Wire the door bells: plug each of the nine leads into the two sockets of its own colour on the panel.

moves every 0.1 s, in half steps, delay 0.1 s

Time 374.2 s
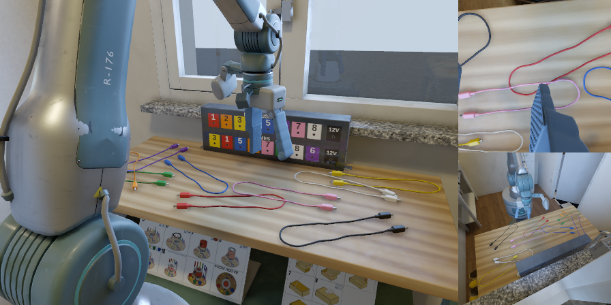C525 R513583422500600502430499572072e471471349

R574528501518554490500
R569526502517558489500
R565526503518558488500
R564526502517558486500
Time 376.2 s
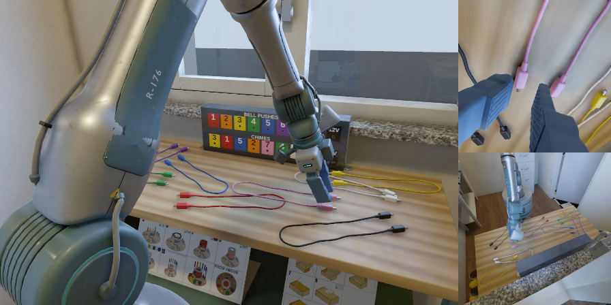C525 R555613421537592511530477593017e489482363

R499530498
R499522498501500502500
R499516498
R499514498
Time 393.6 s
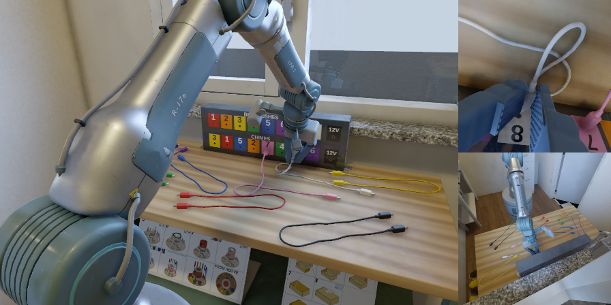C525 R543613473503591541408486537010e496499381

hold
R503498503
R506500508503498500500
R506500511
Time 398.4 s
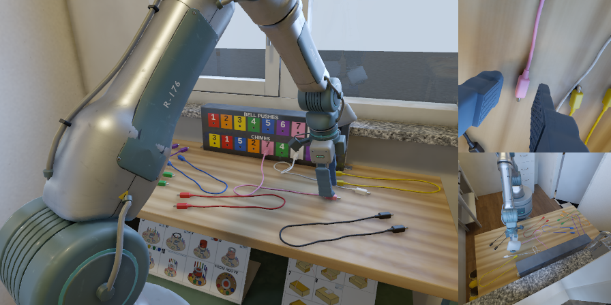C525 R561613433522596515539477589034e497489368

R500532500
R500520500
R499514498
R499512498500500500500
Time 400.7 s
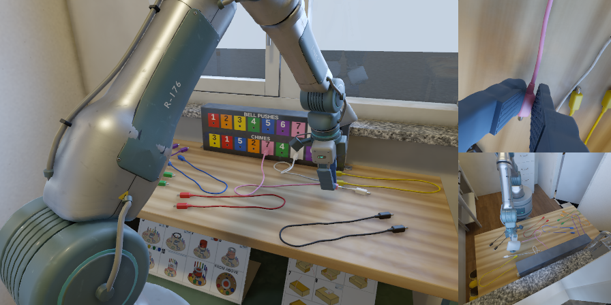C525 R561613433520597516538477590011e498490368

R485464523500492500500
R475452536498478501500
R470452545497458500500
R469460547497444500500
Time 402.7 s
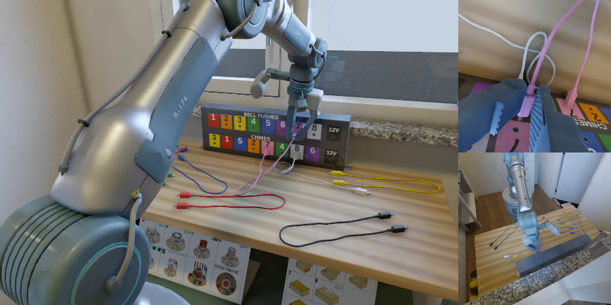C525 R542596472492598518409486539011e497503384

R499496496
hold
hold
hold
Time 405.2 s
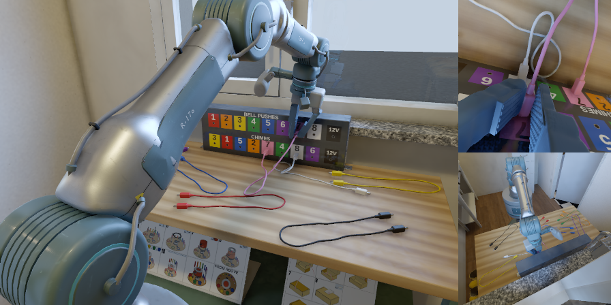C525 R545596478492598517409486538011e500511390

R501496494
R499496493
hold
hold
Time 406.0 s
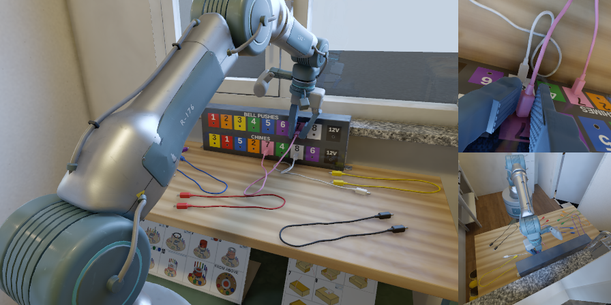C525 R545596478492598518409486538021e499509388

R501494494
R495476488500498500500
R487458477502494499513
R454458463503478500500
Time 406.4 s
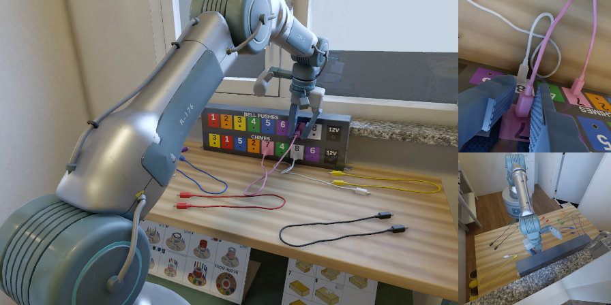C525 R545596478492598518409486538021e499508388

R421472451504462502500
R401486446506446501500
R399494446507436502500
R404506450505432503500
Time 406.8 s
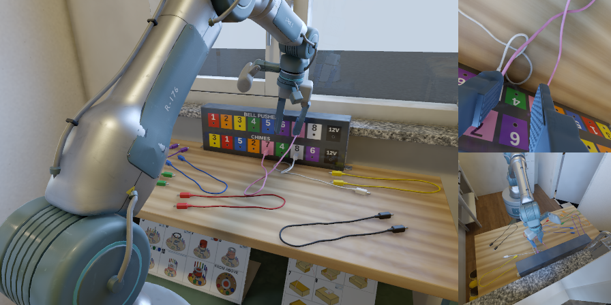C525 R530589468488598519402485513034e491494379

R411516452505432506500
R413522455505432506500
R418522454504432507500
R419522455504432507500
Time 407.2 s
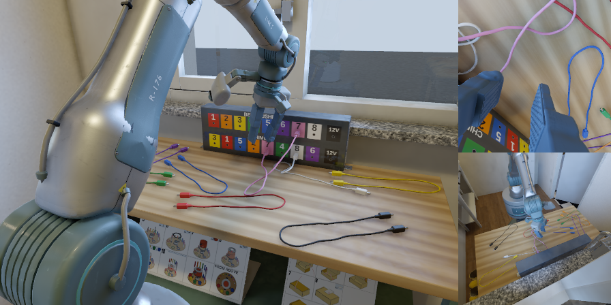C525 R513591460478596515406484470034e484487374

R421522454504434507500
R419522452501434507500
R415524451501432507500
R411526449499432508500
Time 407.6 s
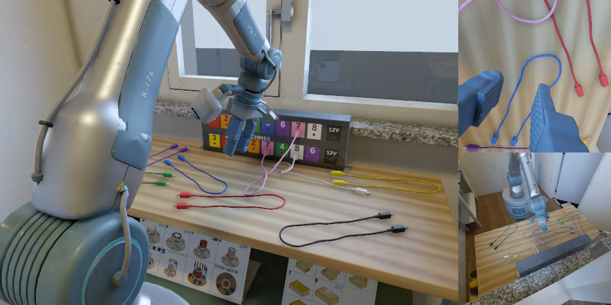C525 R494597449468595503438481424034e480485373

R409528446499436508500
R413534448498444507500
R423540454498454504500
R448546468498470504500
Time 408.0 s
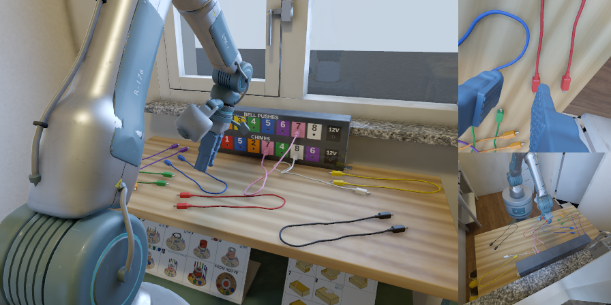C525 R475604438466593487480479404034e473485375

R472546482500486503500
R491528492498496501500
R497506497
R500498497500500500500
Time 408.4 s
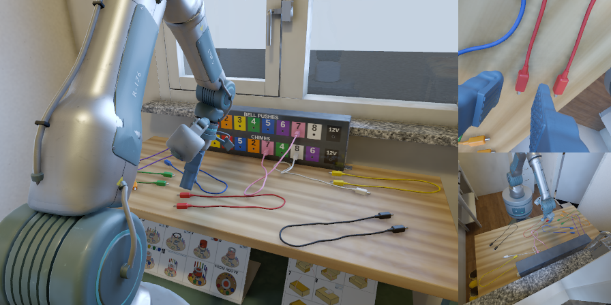C525 R467612434466592481494478403034e470487379

R500498497
R502500499500500500483
R497514500
R494528499
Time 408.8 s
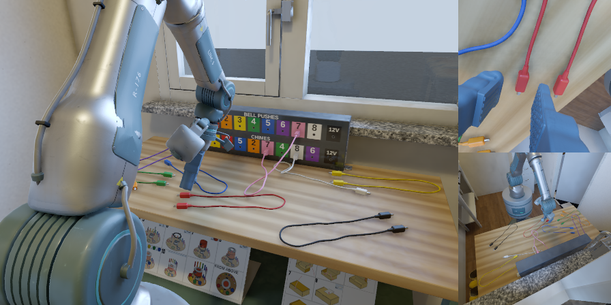C525 R467613434467592480495477403034e470487380

R496530498
R502522499502502499500
R500516497
R500512497
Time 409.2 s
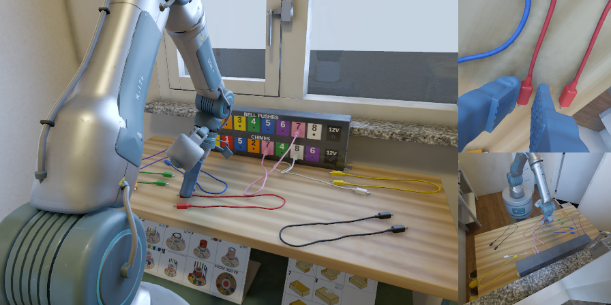C525 R466619434467592480494477403017e471490383

R500506497
R500504497500500500483
hold
hold
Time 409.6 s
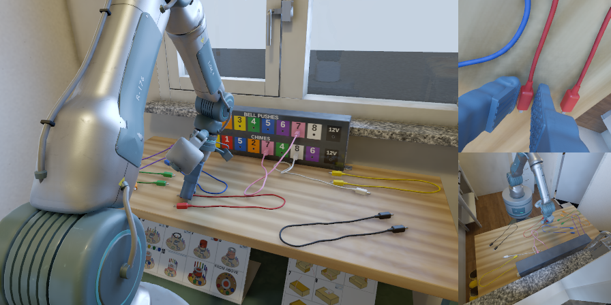C525 R466620434467592481494478403017e471491384

hold
hold
hold
R500502497
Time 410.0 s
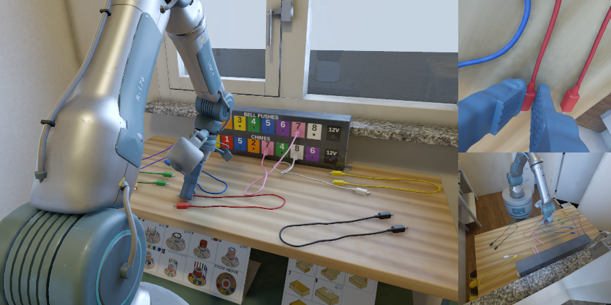C525 R466620434467592480494477403011e471491384

R500492497
R500478497
R500462497
R500456497
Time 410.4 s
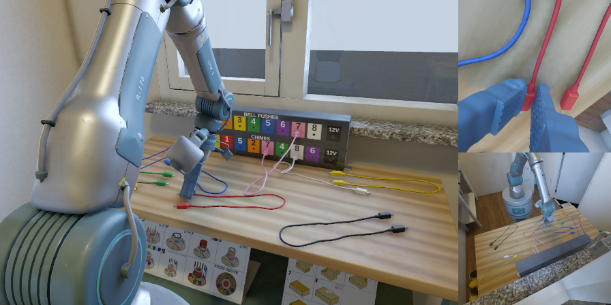C525 R467619434467592481494477403010e471490383

R500468497
hold
hold
hold
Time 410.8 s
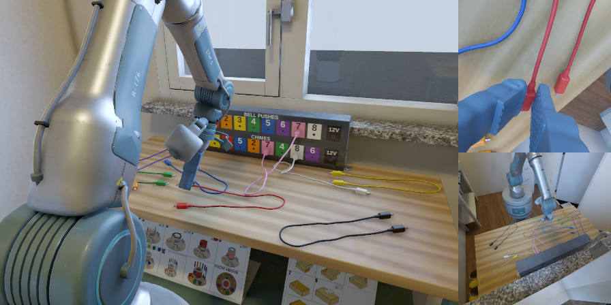C525 R467613434467592481494477403010e470487380

R507484521500506500500
R513470547502514499500
R519472567503534500500
R521482573503552500500
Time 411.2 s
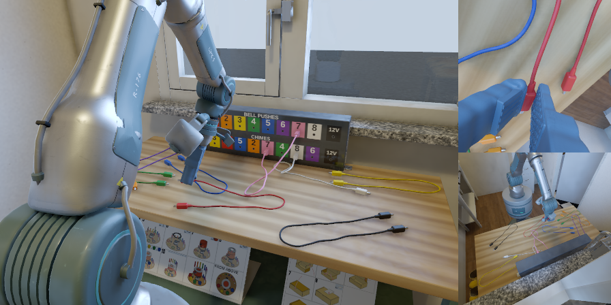C525 R468610439466593482489477403010e470488380

R520488572504562499500
R519490567504564499500
R518492563504564499500
R518492560504564499500
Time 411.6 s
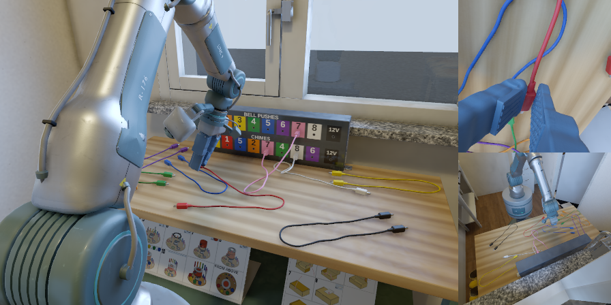C525 R472608453463593496455479413010e473490382

R517492556506564498500
R519492554505564496500
R519492554503564497500
R519494557503564497500
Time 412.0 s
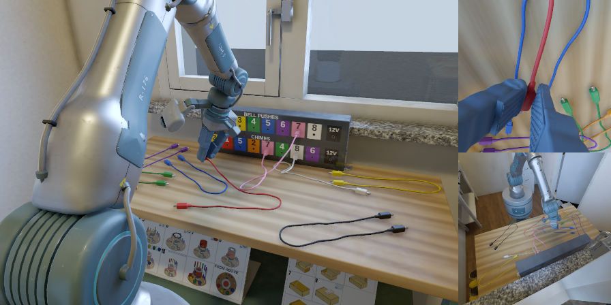C525 R476607468469593517417482448010e473490382

R521494557503564497500
R521496557502564496500
R523500559500564497500
R524508561500562497500
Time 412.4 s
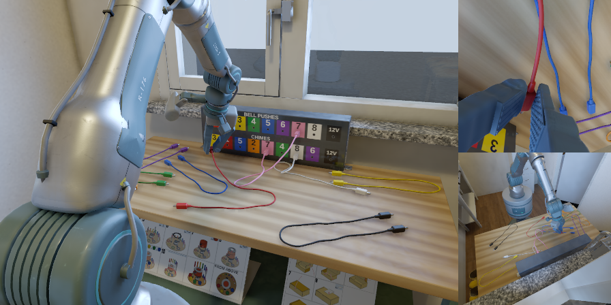C525 R480606479480594529402484486010e471491384

R525520555500554497500
R523530546502544496500
R520526540503528497500
R517518533502514499500
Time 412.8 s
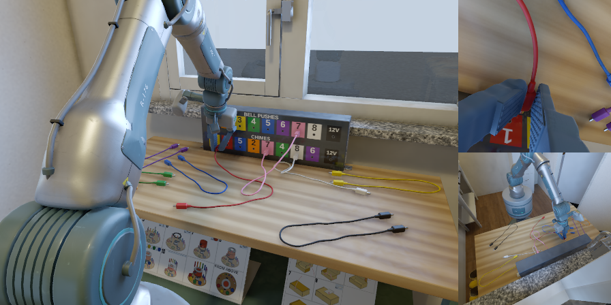C525 R486611492497594534406486530010e470498391

R511508520
hold
hold
hold
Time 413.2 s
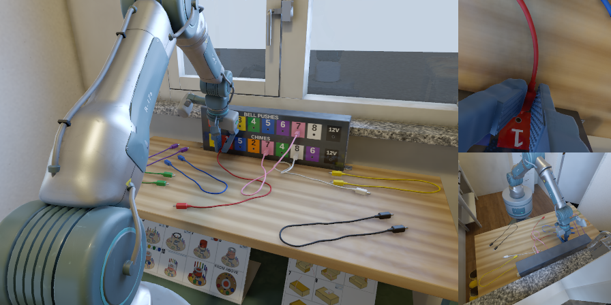C525 R488614498499594534408486536010e471502395

hold
hold
R503496503
R506496511
R506498513
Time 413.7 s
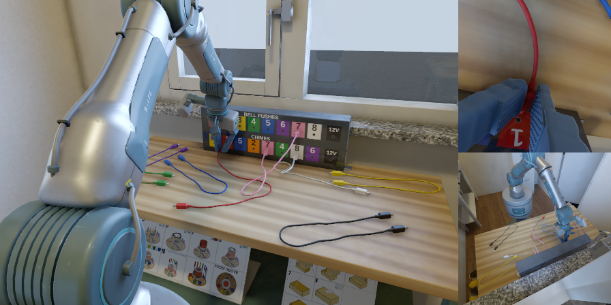C525 R488613498500594534408486536010e471503395

R505498512
R504496507
R505494506
R506496508
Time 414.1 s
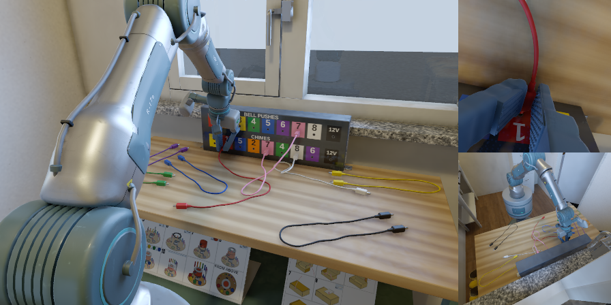C525 R489614501499594534408486536010e471505397

R506498511
R506496513
R508496516
R508494516
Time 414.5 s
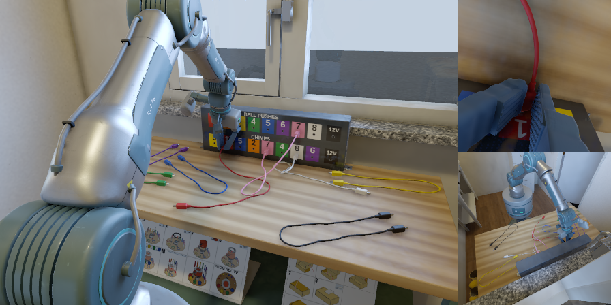C525 R490614502499594533408486536010e472507399

R510494518
hold
hold
R504496502
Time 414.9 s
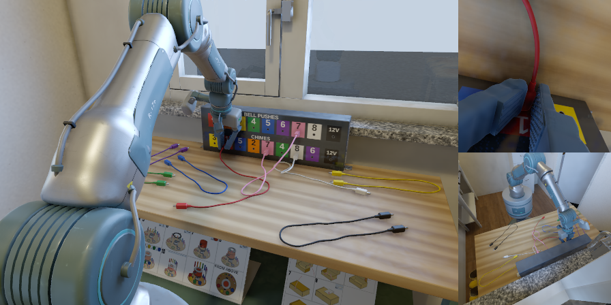C525 R490614504499594533408486536010e472509400

R501496494
hold
hold
R501494494500500500511
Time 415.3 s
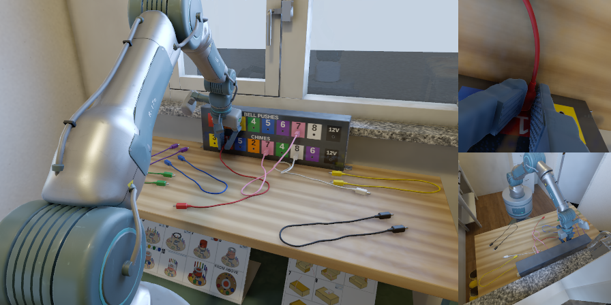C525 R490614504499594534408486536010e472507399

hold
hold
R500496497
R499494496
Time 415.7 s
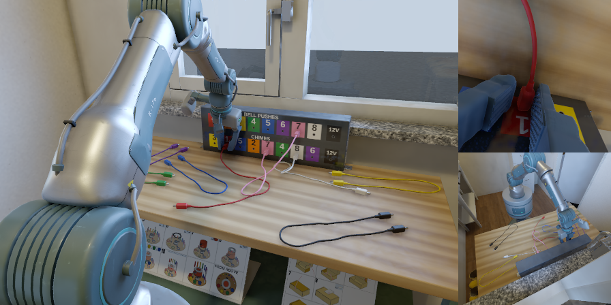C525 R490614503499594534408486536021e472507399

R495478488
R488462482500496500500
R465464477501478502500
R442476480501460504513
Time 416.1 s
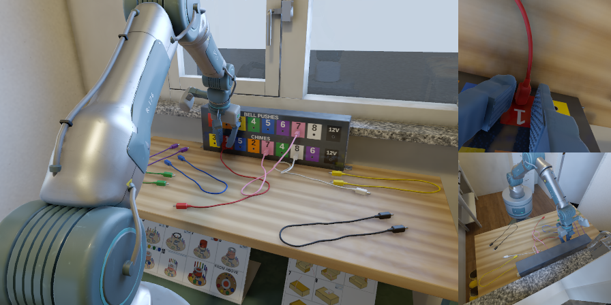C525 R489609501498594534407486533021e471504396

R432486483501448504500
R433488488501442504500
R437492487499438506500
R440494487499438506500
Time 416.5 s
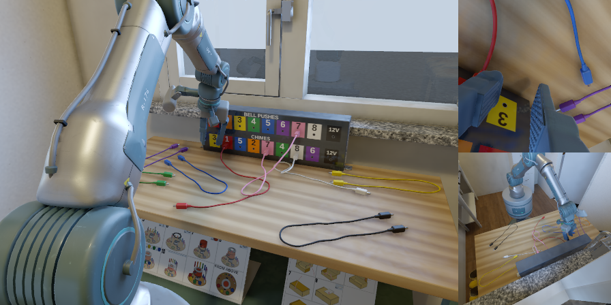C525 R476607498485593532401484501034e469501394

R439496486499438506500
R436498485498440507500
R437504487498446507500
R443512487498456504500
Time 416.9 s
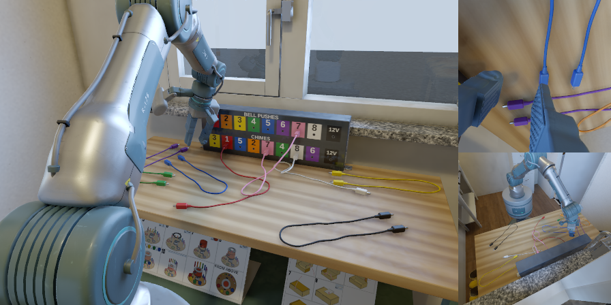C525 R461606496468593519414479454034e468504397

R460524489500470503500
R475532492500484503500
R491522495
R497506497500500500500
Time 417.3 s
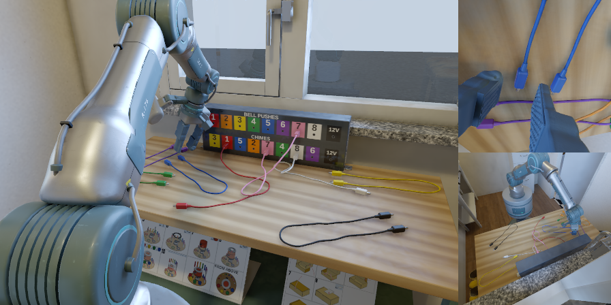C525 R454612494463592512425477438034e466509401

hold
hold
R504514502499500498483
R505530503497500497500
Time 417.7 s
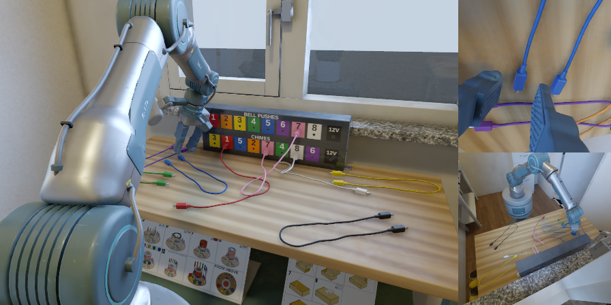C525 R454613494463592512425478438034e466510402

R503534500
R500522497
R500514497500500500500
R502512499
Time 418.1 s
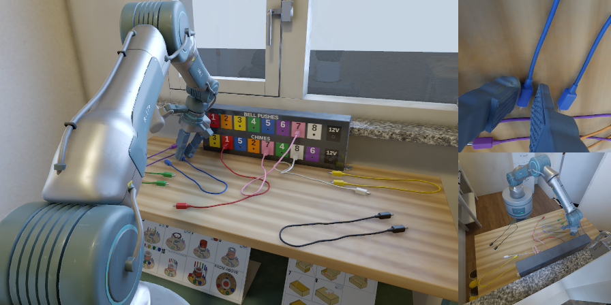C525 R454619495464593510425478438017e466513404

hold
hold
R500500497500500500483
hold
hold
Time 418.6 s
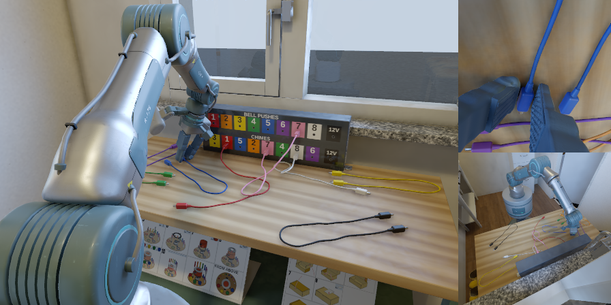C525 R454621495464593510425477438017e466515405

hold
R500498497
R500488497
R500476497
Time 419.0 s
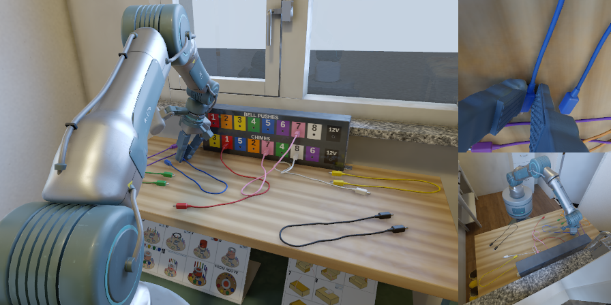C525 R454621495464593510425477438010e466515405

R500460497
R500454497
R500468497
R500486497
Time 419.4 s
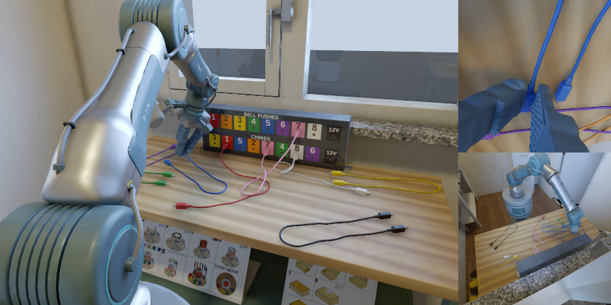C525 R454615495464593510425477438010e466512403

hold
hold
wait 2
R516472497502504499500
R536452496502512499500
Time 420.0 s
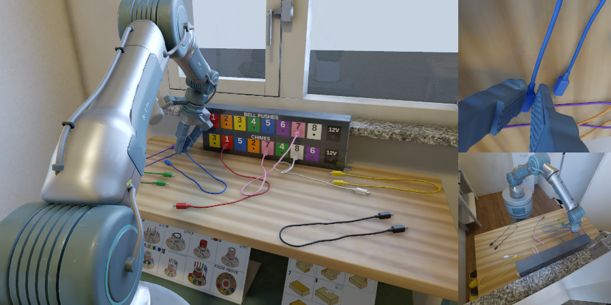C525 R454613495464593510425477438010e466511403

R563450495502530499500
R581468495503546497500
R589482494502556496500
R584490495502560496500
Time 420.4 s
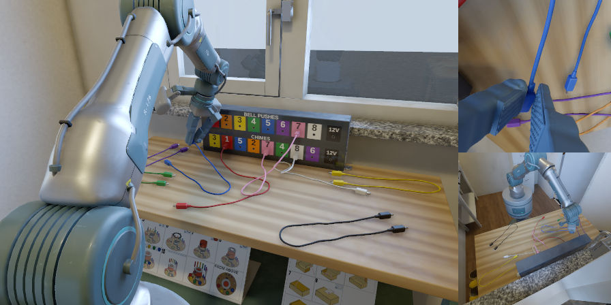C525 R466605495468593518413479455010e470505397

R580494496502562493500
R581492495502562493500
R583494494501560494500
R581500495501556494500
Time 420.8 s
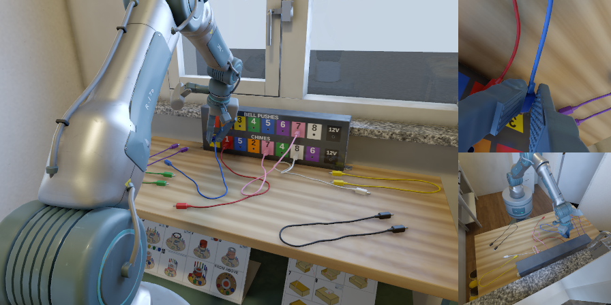C525 R484604494482594530402482497010e473499392

R566520495499548496500
R546538496499540496500
R526546497499524496500
R509538498500510497500
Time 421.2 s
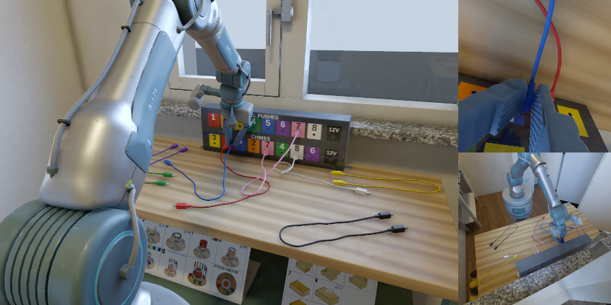C525 R498608493497594533407485532010e476500392

R500522497
hold
hold
hold
